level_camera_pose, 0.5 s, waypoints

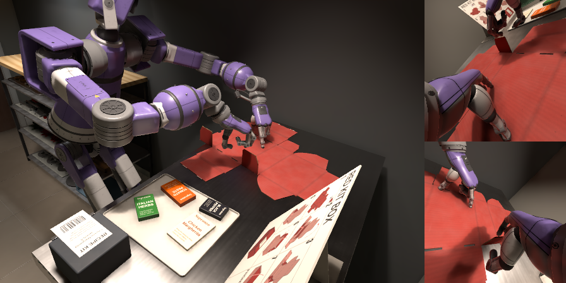R 116 487 793, 8 99 -7, 99 -7 10, 22, tips 16 21 107, 17 72 107, 6 44 74, -10 40 66. L 216 545 978, 1 100 -1, -27 1 96, 71, tips 15 13 123, 15 -103 124, 6 -43 74, -10 -40 66. Base. Camera 558, 3 50 86, 100 -5 0
R529622448508599493599493510022t500500500i500500500m500500500r500500500 L554636495501600499473501596071t500500500i500500500m500500500r500500500 B500500500

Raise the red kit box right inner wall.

R500626440508600500598492519023r500501500 L553640495500600500474500596056t503486504i502512503m500500501r500500499
